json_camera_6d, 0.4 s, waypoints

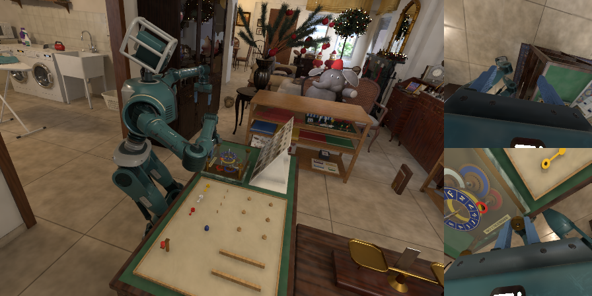R -73 44 1190, -9 86 50, -65 33 -68, 26. L -133 -313 1560, -9 88 47, 95 22 -24, 86. Base. Camera 714, 9 -88 -47
{"right": {"position": [-0.073, 0.044, 1.190], "rotation": [0.751, 0.392, -0.532, -0.654, 0.327, -0.683], "gripper": 0.026}, "left": {"position": [-0.133, -0.313, 1.560], "rotation": [0.311, -0.422, 0.851, 0.946, 0.222, -0.236], "gripper": 0.086}, "base": [0.000, 0.000, 0.000]}

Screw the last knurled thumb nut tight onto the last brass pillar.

{"right": {"position": [-0.073, 0.044, 1.190], "rotation": [0.736, 0.400, -0.546, -0.671, 0.320, -0.669], "gripper": 0.042}, "left": {"position": [-0.133, -0.313, 1.560], "rotation": [0.311, -0.424, 0.850, 0.946, 0.225, -0.234], "gripper": 0.086}, "base": [0.000, 0.000, 0.000]}
